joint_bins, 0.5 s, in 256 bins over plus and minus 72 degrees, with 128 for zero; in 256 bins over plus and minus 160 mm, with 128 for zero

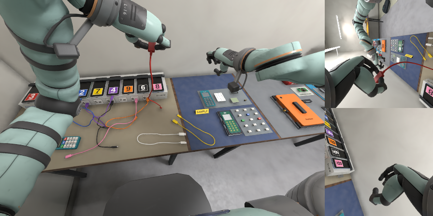R joints 83 100 -69 137 56 -53 72, 499 -261 1064, 48 -8 -88, 82 41 41, 13, tips 14 21 91, 15 58 91, 5 36 62. L joints 82 15 -12 117 113 -133 16, 427 -33 1188, 63 -18 -75, 27 96 -1, 5, tips 15 -27 90, 15 -52 91, 6 -38 53. Torso joints 217. Base. Head -9 46. Camera 153 -14 1329, 57 -10 -82, -15 -99 2

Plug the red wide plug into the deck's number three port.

128 128 128 128 127 128 128 44 128 128 128 128 128 128 128 128 128 129 126 139 123 140 132 102 0 128 128 128 128 128 128 128 128 128 129 128 128 128 128 128
